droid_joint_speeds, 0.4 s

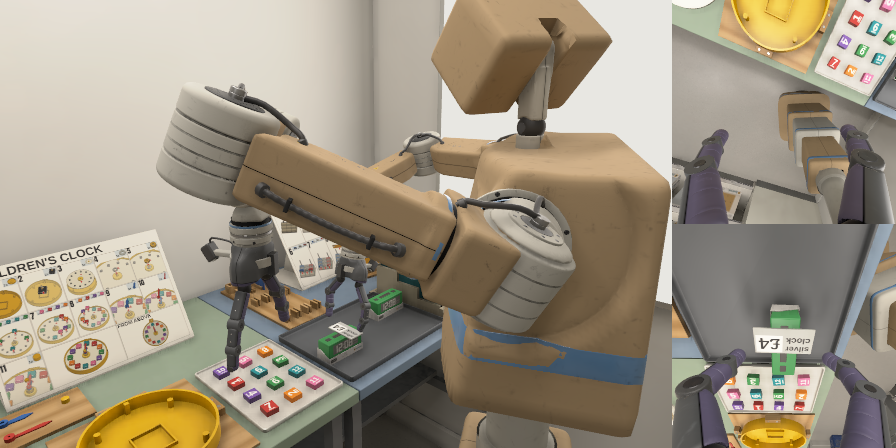R joints 91 42 -108 104 -59 -3 -3, 397 -234 91, 9 21 -97, -90 43 1, 89, tips 0 -53 146, 0 53 147. L joints 118 23 -101 105 -84 25 -98, 368 180 272, 0 0 -100, 0 -100 0, 126, tips 0 75 146, 0 -74 147. Torso joints 602. Base. Camera 9 742 636, 37 -89 -29, -93 -37 -3

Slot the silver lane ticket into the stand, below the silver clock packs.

[0.22, -1.26, -0.56, -0.99, -0.53, 0.66, 0.23, 0.29, 0.000, 0.000, 0.000, 0.000, 0.000, 0.000, -0.02, 0.00, 0.00, 0.02, 0.01, -0.02, 0.02, 0.00, 0.000, 0.000, 0.000, 0.000, 0.000, 0.000, 0.008, 0.000, 0.000, 0.000]
